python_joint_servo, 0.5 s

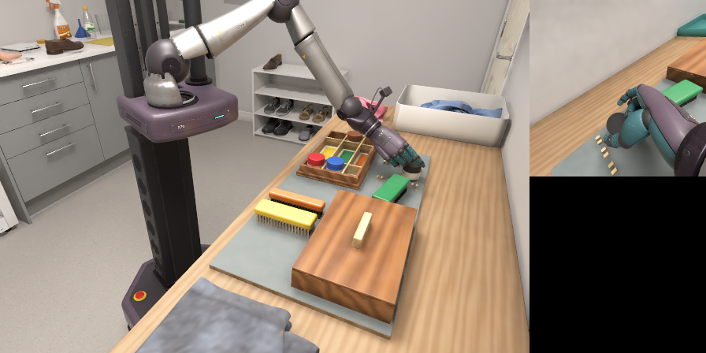R joints -72 68 -25 82 69 -24 43, 535 508 883, 39 67 -63, 87 -50 0, 44, tips 15 6 124, 15 87 126, 6 43 74, -10 40 66, -21 40 59. Torso joints 730. Base. Camera 963 -409 1359, -66 55 -51, 64 77 0
arm.servo_j([-1.251, 1.184, -0.435, 1.438, 1.205, -0.411, 0.748])
arm.gripper.move(0.044)
arm.move_thumb(0.015, 0.006, 0.124)
arm.move_index(0.015, 0.087, 0.126)
arm.move_middle(0.006, 0.043, 0.074)
arm.move_ring(-0.010, 0.040, 0.066)
arm.move_little(-0.021, 0.040, 0.059)
torso.move(0.730)
base.move(0.000, 0.000, 0.000)

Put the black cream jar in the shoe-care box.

arm.servo_j([-1.240, 1.230, -0.416, 1.417, 1.173, -0.436, 0.792])
arm.move_middle(0.006, 0.044, 0.073)
